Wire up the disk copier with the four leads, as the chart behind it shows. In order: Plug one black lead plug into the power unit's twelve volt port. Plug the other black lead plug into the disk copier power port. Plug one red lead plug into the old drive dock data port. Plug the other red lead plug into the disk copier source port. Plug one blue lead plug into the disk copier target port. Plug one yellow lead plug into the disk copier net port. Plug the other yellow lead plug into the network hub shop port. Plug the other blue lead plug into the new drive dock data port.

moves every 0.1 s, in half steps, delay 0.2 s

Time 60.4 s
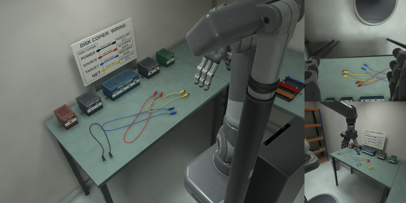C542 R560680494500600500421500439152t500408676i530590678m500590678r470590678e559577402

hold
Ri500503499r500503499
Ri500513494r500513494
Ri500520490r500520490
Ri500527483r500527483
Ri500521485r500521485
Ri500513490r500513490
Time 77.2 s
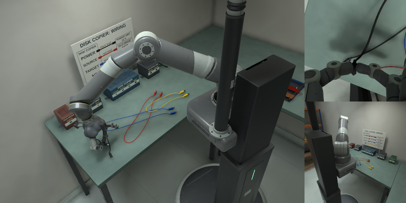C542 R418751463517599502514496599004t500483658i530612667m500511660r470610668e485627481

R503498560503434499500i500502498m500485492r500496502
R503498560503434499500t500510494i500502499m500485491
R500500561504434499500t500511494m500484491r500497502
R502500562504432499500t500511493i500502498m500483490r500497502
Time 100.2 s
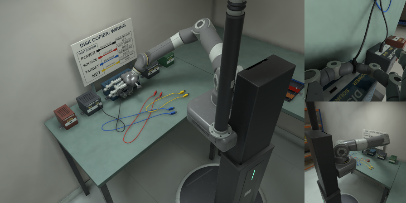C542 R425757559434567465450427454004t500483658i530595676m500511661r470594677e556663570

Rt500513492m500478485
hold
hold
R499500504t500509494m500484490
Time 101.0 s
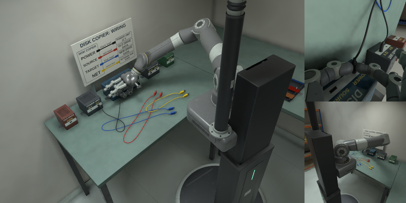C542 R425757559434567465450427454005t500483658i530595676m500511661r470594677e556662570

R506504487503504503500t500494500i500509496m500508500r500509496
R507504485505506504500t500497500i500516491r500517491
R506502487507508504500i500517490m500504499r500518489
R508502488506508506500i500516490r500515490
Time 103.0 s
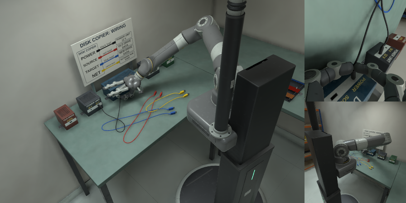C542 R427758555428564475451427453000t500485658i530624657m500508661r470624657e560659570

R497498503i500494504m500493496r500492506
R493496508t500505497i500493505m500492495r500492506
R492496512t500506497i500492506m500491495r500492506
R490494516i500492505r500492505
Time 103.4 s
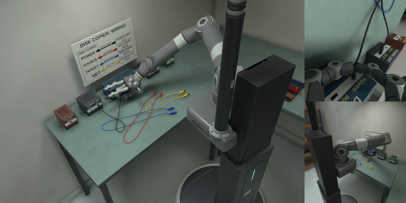C542 R427758555428565474451427453000t500485658i530615664m500508661r470615665e559659570

R489494520i500492505m500490494r500492505
R488494523502500501500i500492505r500492505
R485492525i500492505r500492505
R485492525i500492504r500493504
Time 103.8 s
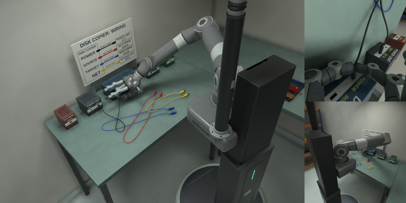C542 R426758556429565474450427454000t500485658i530605671m500508661r470605671e559660570

hold
Ri500496502
Ri500497501r500498501
hold
R487496519r500499500
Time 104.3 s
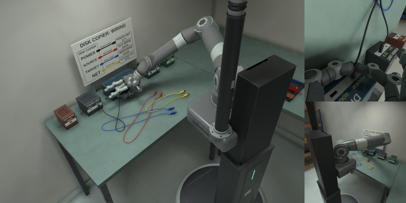C542 R426757556429565473450427454000t500485658i530595676m500508661r470598676e559660570

R495498509502500501500t500503498i500507496m500495496r500506496
R500500500t500497499i500520489m500505498r500516490
R501502498500500500500t500492500i500521487m500512499r500521487
R503500499t500492501i500520486m500512500r500520486
R504496499t500493500i500512491
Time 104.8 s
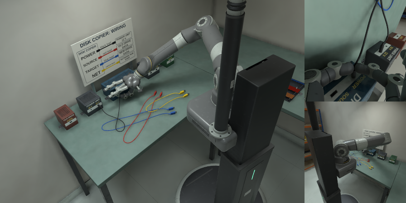C542 R426757557429565474450427454006t500483658i530612667m500513659r470612667e559659570

R508492501t500497500i500507494r500507494
R517484506i500503497m500501500
R528472510t500507500m500496500
R547448493t500507500m500495500
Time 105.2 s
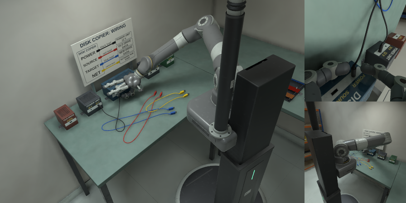C542 R428756557429565474450427454021t500477658i530623658m500521660r470624657e561658570

R560428466m500495500
R567420453t500504500m500495500
R562428455m500495500
R537456472t500503500m500495500
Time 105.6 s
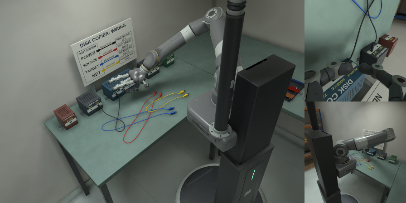C542 R441742552429565474450427454008t500483658i530624657m500515660r470625657e573644567

R511486491t500504500m500495500
Rt500504500m500495500
Rt500504500m500496500
Rt500504499
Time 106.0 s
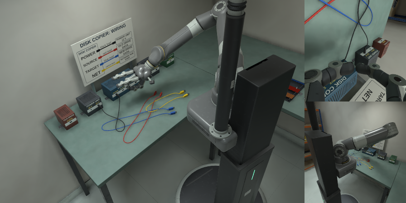C542 R445736548429565474450427454000t500487658i530624657m500509660r470625657e578638565

Rt500497504m500505505
Rt500469520m500533519
Rt500440522m500556521
Rt500432512m500569510
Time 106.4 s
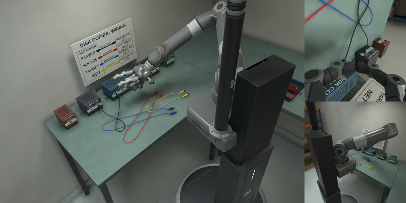C542 R445736548429565474450427454013t500482666i530624657m500518670r470625657e578638565

Rt500447499m500547499
Rt500470494m500525495
Rt500486496m500511497
Rt500494498
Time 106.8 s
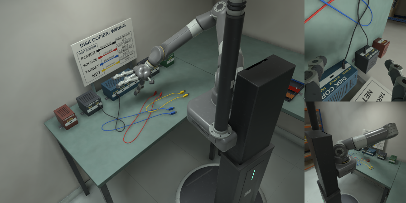C542 R445736548429565474450427454148t500413678i530624657m500585680r470625657e578638565

R501498498t500501499m500497499
R508494496503498491500t500511499m500488499
R515488494505498479500
R513482498505504468500t500510499m500490499e439400450
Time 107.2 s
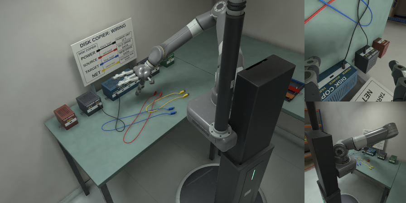C542 R446736548431567474449428453147t500413677i530624657m500583679r470625657e577635564

R511478504503514459500t500508500m500488500e421390433
R515478511503524453500t500507500m500487500e410392417
R518478515503532448500t500507500m500487500e404402408
R523482518503540453500t500507499m500488500e409420408
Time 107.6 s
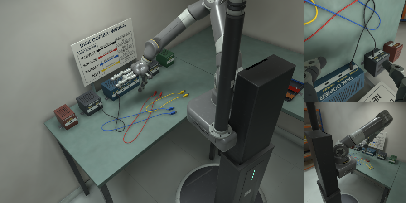C542 R450732549450585481426447458120t500425676i530624657m500568678r470625657e562613550

R528488522504544457500t500507499m500487500
R537500523511548461500t500508499m500487500
R541512522517550468500t500509500m500488500
R545520517524546474500t500509500m500488500
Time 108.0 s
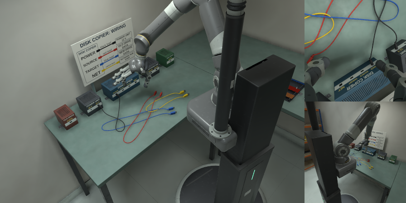C542 R457731554476597496404476485096t500433676i530624657m500553678r470625657e545600532

R547526518529540478500t500510500m500488500e443482432
R544530515531534483500t500510500m500488500e447492444
R540534512532530486500t500510500m500488500e441500448
R537536510532528486500t500511500m500488500
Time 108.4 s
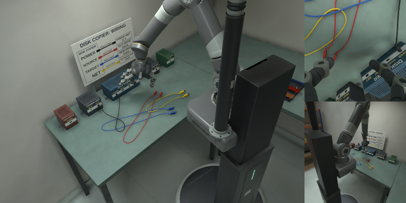C542 R467736558494598519401491513071t500443676i530624657m500538678r470625657e533596518

R535538510532526486500t500512500m500488500
R531540508530522487500t500512500m500489500
R527540509524520491500t500512500m500495500
R516528508515514494500t500512500m500496500
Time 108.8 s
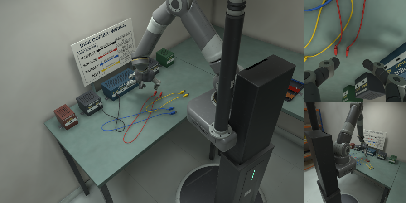C542 R475744561509591540405496531044t500456676i530624657m500524678r470625657e519599509

R508512503t500512500
Rt500512500
Rt500512500
R500502500t500502499i500499501m500495498r500499501
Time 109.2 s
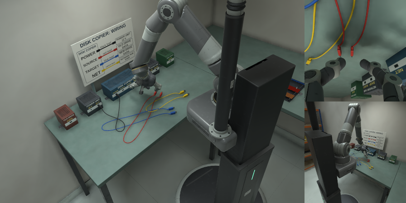C542 R477747562513588545407495537027t500470676i530624657m500520678r470625657e514602507

Rt500502500i500501500m500499500r500501500
R503518503510500497500t500502500i500500501m500499500r500500501
R508540507522502491500t500507499i500496504m500494498r500497503
R508554509529502489500t500503500i500499501m500501500r500499500
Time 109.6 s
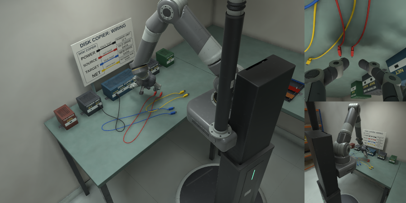C542 R478749562514587547407495537020t500475676i530626656m500518678r470625657e511603506

R508554509532502488500m500503501r500501499
R509544510524502491500i500502498
R507530511
R506518508r500504496
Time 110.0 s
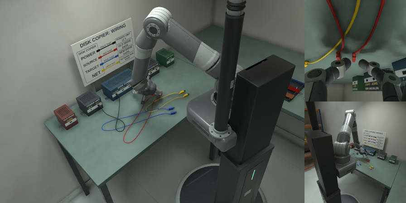C542 R480760565522575563407496538017t500478676i530624658m500519678r470622660e495617498

R503512505r500504496
R500506500
Rr500503497
Rt500504500m500495500
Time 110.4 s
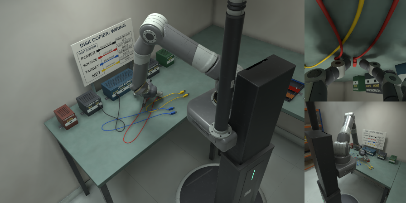C542 R480762566522574564407496538018t500478675i530625657m500519678r470622660e493620498

hold
R498504499m500495500
Rt500504500m500495500
Rt500504500m500495500
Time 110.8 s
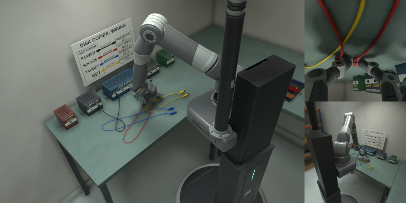C542 R481762566522574564407496538011t500481676i530625657m500515678r470621660e493620498

Rt500504500m500495500
Rt500501500m500498499
Rt500505498i500497503m500492496r500502498
Rt500509496i500493506m500485493r500498501
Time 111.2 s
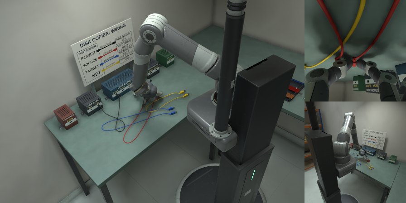C542 R480762566523574564407496538006t500482676i530625657m500512679r470621660e493620498

Rt500512495i500493506m500482492r500495504
Ri500492506m500483492r500494505
Ri500492506m500483492r500495503
Ri500492506r500496502
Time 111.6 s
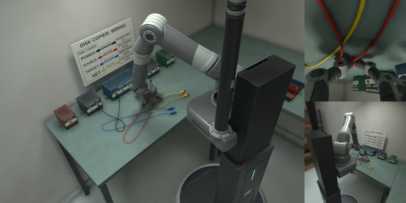C542 R480762566522574564407496538003t500483675i530617663m500510677r470613667e493620498

Ri500492505r500496502
Ri500492505r500492505
R500498500i500492505r500492505
R502476501i500492505r500493504
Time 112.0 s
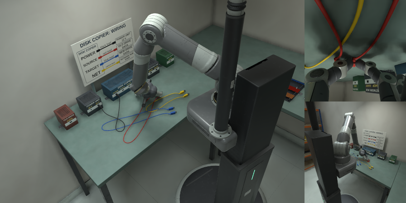C542 R480762566522574564407495538003t500483675i530612667m500510677r470607670e493619498

R500454500i500492505
R495440496t500509496i500492505m500487494r500497501
R483434488497500503500t500506498i500492504m500491496r500497501
R460424476487500513500t500507497i500495502m500489495r500497501
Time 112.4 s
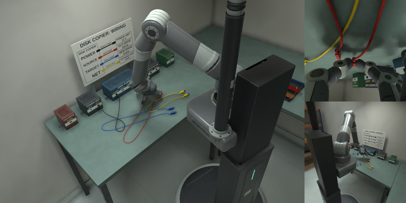C542 R480754565522574564407495537003t500483675i530603673m500510677r470599675e498613496

R440420465478498522500t500509497i500497501m500487494r500496501
R427428459473494531500t500510496i500497501m500485493
R419442453471492537500t500511495m500483492
R416454448471490541500
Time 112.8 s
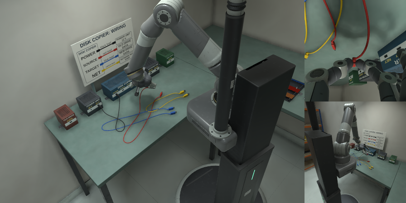C542 R467738558508585553408486536004t500483675i530597675m500510677r470594676e514598497

R415462446473490544500t500511496
R417470446474488546500
R415476446476486547500
R416484442478486545500
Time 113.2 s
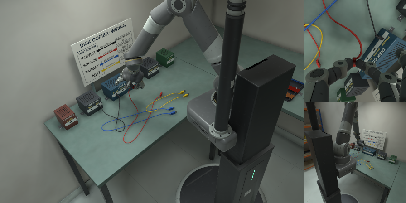C542 R448729546477591535413464534003t500484675i530595676m500510677r470594676e525592499

R419490441478486545500
R419496439479484544500
R421502440481486542500e460520482
R422506438484486541500e448528485
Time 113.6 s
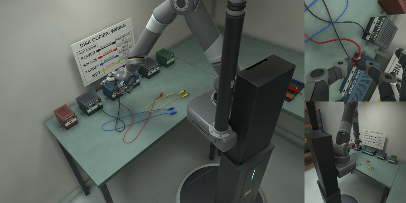C542 R430726533445582517424443532003t500484675i530595676m500510677r470594676e524592498

R418510436488488542500
R415518433490488543500
R416526431490490541500
R417534427493492540500
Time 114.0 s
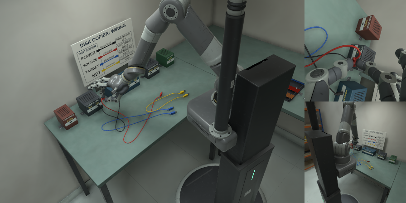C542 R411728518423563504441426533003t500484675i530595676m500510677r470594676e511599495

R417542427497494539500
R417552432500496538500e413604494
R419560441501498534500
R425566453504498531500
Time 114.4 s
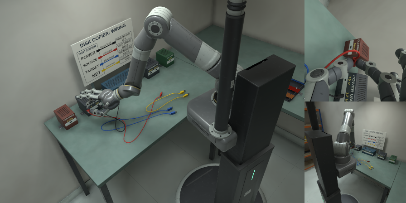C542 R392736503408540498462413533003t500484675i530595676m500510677r470594676e494618495

R434566471507496528500
R445560494506496519500
R459548509504496512500
R476528515
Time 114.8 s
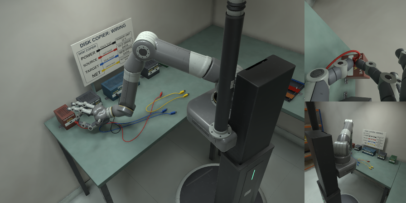C542 R377749497403522497478407528003t500484675i530595676m500510677r470594676e482641496

R490514511499498502500
R496504505t500509496m500485493
R499502502t500505498i500499501m500490496r500500501
Rt500504499i500499500m500492497
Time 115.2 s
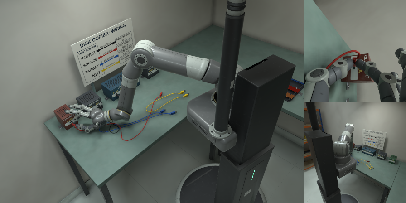C542 R373752499402519495480406527003t500484675i530595676m500510677r470594676e480648497

hold
Ri500501500
R496502505r500501499
R492502510
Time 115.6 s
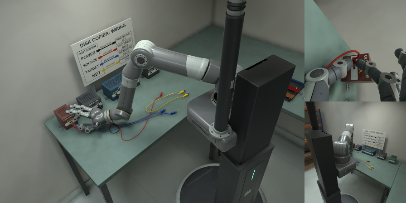C542 R373752499402520495480406527005t500483676i530595676m500511678r470594677e480648498

R491504514
R492502512e496510499
R495502509e497508497
R496502505499500502500
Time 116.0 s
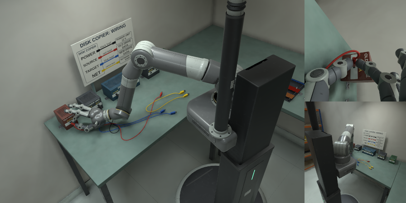C542 R372753502402520495480406527005t500483676i530595676m500511678r470595676e480650498

R496500505497502501500
R496498505
R497500503
R497500503
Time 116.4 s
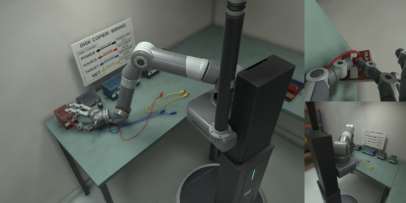C542 R371753503402519496481406529005t500483676i530595676m500511678r470595676e479650498

R499500502501500498500
R499502502501498496500
R498504499504496493500
R499506502508494490500
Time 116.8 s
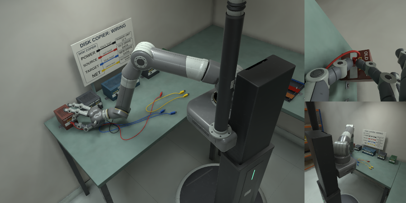C542 R370754503402520495479406528004t500483676i530595676m500511678r470595676e479650498

R499508502510494489500t500506498m500490496
R497508501510496489500t500508497m500488495
R497506501508496490500t500509496m500486494r500499500
R497506503503498491500t500510496m500484493
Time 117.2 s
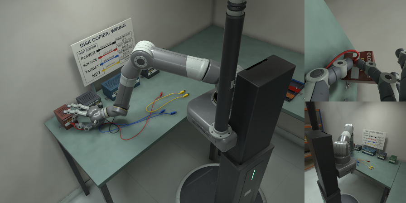C542 R370755503404528493471406521004t500483676i530595676m500510677r470595676e479647495

R496506505499498491500t500512495m500483492
R496506505m500482492
R494506506499500496500
hold
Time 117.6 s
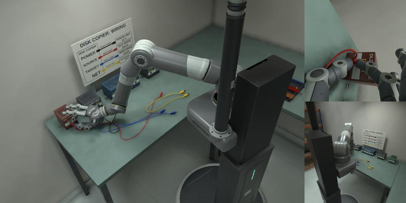C542 R370755503406533492466408519004t500483676i530595676m500510677r470594676e480646495

R494504506
hold
hold
R491506508t500517493m500477489
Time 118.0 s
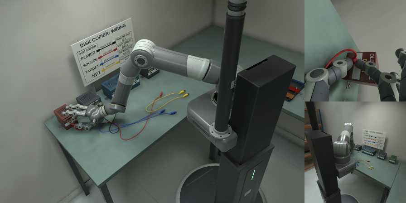C542 R370755503406534491465408519004t500482676i530595676m500510677r470594676e480646494

R490506509501500498500t500518492m500475488
R490504511
R488506511499502497500m500475488
R485506512497502497500
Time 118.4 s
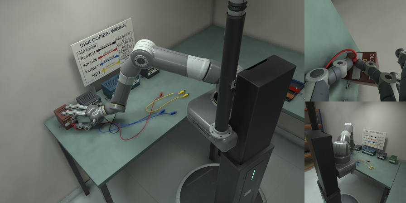C542 R370755503407534491465408518004t500482676i530595676m500509676r470594676e480646495

hold
R485506512
R485506514
hold
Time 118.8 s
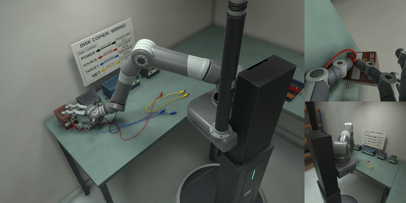C542 R369755504407535491464409519004t500482676i530595676m500509676r470594676e480646495

hold
hold
R485508514t500517493m500478490
Rt500516493m500479490
R487508514m500480491
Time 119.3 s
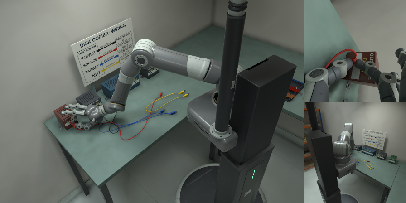C542 R369755504407535491464409519004t500482676i530595676m500509676r470594676e480646495

Rt500515494
Rm500481492
hold
hold
R496502505t500513495i500502498m500484493r500503499
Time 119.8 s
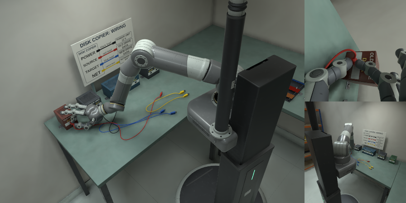C542 R368755504407535491464409519004t500482676i530595676m500509676r470594676e480646495

R502498501500500500500t500506497i500514492m500495497r500512494
R503498499t500499499i500520489m500507501r500522488
R502498501t500496500i500521486m500511502r500521487
R506496502t500496500i500514489m500512502r500516489
R509494503t500497500i500509492m500507501r500510491
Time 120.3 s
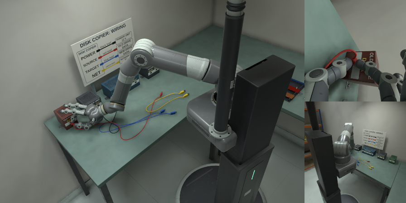C542 R369755504407535491464409519009t500480676i530612667m500512676r470611668e480645495

R520488509t500498500i500510491m500502500e504486501
R529480514t500501500i500507494m500499500r500502498
R537464508500502500500t500504499i500503497m500494499r500502498
R543448504503504499500t500501500i500503497m500499500r500504496
